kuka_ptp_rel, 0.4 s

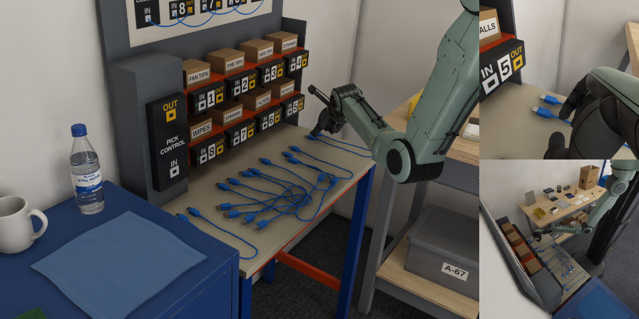R joints 30 11 88 -14 -55 62, 629 -322 63, 47 9 -88, 20 -98 0, 11, tips 22 35 129, 23 78 130, 8 52 90, -14 48 80. Torso joints 735. Base. Camera -176 830 714, 63 -61 -48, -69 -72 2

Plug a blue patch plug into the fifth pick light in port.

PTP_REL {A1 -2.55, A2 6.32, A3 -12.19, A4 -11.01, A5 0.81, A6 18.36}
GRIP(11.0)
